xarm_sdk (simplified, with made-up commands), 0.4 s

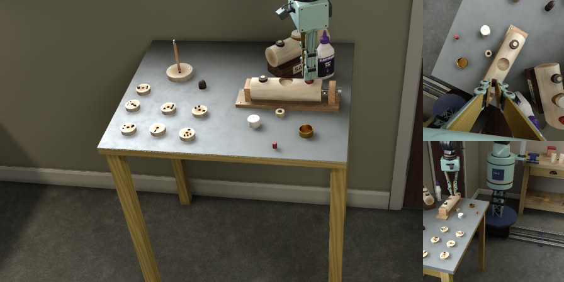R 767 -213 116, 0 0 -100, 34 -94 0, 11. Camera 636 1213 1109, 23 -72 -65, -97 -20 -12
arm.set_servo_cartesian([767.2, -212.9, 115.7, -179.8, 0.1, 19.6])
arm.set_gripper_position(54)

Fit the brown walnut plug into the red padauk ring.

arm.set_servo_cartesian([767.3, -213.0, 110.6, -179.9, 0.1, 5.5])
arm.set_gripper_position(0)
